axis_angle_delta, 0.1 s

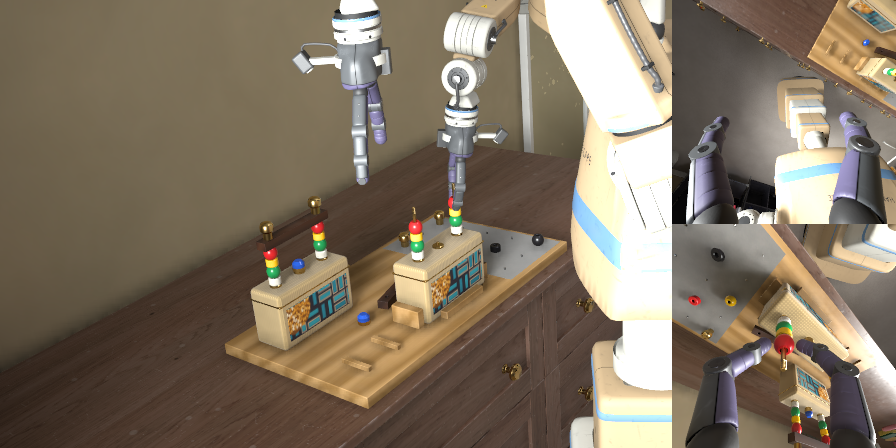R 324 -328 204, 14 3 -99, -20 98 0, 28, tips 0 -23 146, 0 22 146. L 375 164 474, 0 0 -100, 0 -100 0, 126, tips 0 75 146, 0 -74 147. Base. Camera 158 1274 858, 22 -89 -39, -97 -19 -12

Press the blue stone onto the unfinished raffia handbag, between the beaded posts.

right position: 0.0 0.0 0.0; gripper: 2.9; thumb: 0.0 0.0 0.0; index: 0.0 0.0 0.0
left position: 0.0 0.0 0.0; rotation: -0.22 -0.98 0.01 0.1
base: 0.0 0.0 0.0
